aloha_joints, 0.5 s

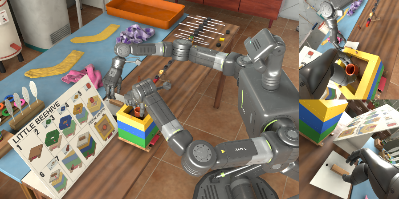R joints 96 41 -74 54 106 -73 -47, 663 -287 87, 0 0 -100, 55 83 0, 36, tips 15 21 125, 24 72 125, 6 72 125, -10 40 66, -22 39 60. L joints 103 13 -73 74 94 -71 -10, 557 -74 174, 0 0 -100, -32 95 0, 34, tips 16 -20 125, 24 -70 126, 7 -69 125, -10 -42 56, -22 -42 51. Torso joints 182. Base. Camera 586 841 1050, -6 -74 -67, -100 8 0
[1.798, 0.219, -1.280, 1.292, 1.648, -1.240, -0.167, 0.36, 0.016, -0.020, 0.125, 0.024, -0.070, 0.126, 0.007, -0.069, 0.125, -0.010, -0.042, 0.056, -0.022, -0.042, 0.051, 1.668, 0.711, -1.291, 0.940, 1.842, -1.269, -0.813, 0.37, 0.015, 0.021, 0.125, 0.024, 0.072, 0.125, 0.006, 0.072, 0.125, -0.010, 0.040, 0.066, -0.022, 0.039, 0.060, 0.182, 0.000, 0.000, 0.000]

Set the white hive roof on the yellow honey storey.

[1.845, 0.272, -1.258, 1.497, 1.578, -1.164, -0.039, 0.37, 0.015, -0.021, 0.125, 0.024, -0.072, 0.126, 0.007, -0.072, 0.125, -0.010, -0.039, 0.059, -0.021, -0.040, 0.056, 1.669, 0.712, -1.291, 0.942, 1.842, -1.269, -0.811, 0.37, 0.015, 0.021, 0.124, 0.024, 0.072, 0.125, 0.006, 0.072, 0.125, -0.010, 0.040, 0.066, -0.022, 0.039, 0.060, 0.181, 0.000, 0.000, 0.000]
